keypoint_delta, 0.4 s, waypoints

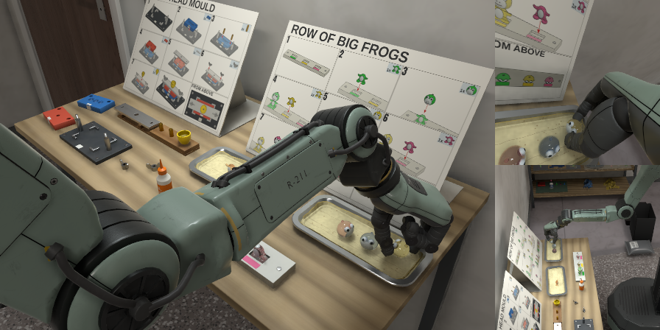R 235 521 503, 0 100 0, 100 0 6, 11, tips 19 34 149, 21 76 150, 8 53 79, -14 50 71. Camera 551, -2 57 82, 100 3 0

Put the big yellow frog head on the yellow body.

R485452503513501499490501501t501510498i501490497m500501497r500501498
